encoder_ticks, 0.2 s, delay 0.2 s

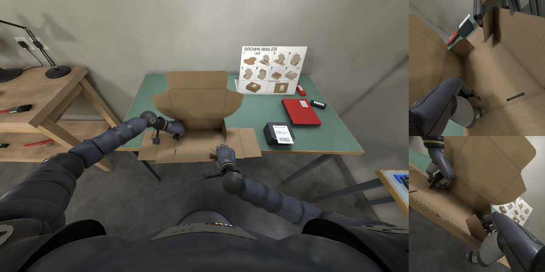R joints 9 31 -62 125 -28 -78 68, 405 -76 875, 32 1 -95, 95 2 32, 52, tips 15 14 124, 22 83 125, 4 79 125, -12 80 122, -27 81 109. L joints 46 38 -65 80 81 -49 -52, 554 142 836, 13 3 -99, -23 97 0, 0, tips 15 -31 122, 21 -42 123, 3 -45 124, -13 -47 122, -27 -48 109. Torso joints 775. Base. Head 0 55. Camera 117 -2 1476, 57 0 -82, 0 -100 0
2155,2396,1341,3466,1727,1163,2822,52,15,14,124,22,83,125,4,79,125,-12,80,122,-27,81,109,2573,2478,1309,2960,2971,1494,1453,0,15,-31,122,21,-42,123,3,-45,124,-13,-47,122,-27,-48,109,775,0,0,2048,2045,2676

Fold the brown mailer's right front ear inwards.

2159,2387,1338,3456,1727,1166,2818,51,15,15,124,21,79,125,4,80,125,-12,80,122,-27,82,109,2558,2468,1309,2929,2988,1505,1417,0,18,-56,113,19,-31,117,5,-38,120,-12,-43,120,-27,-48,108,774,0,0,2048,2045,2676
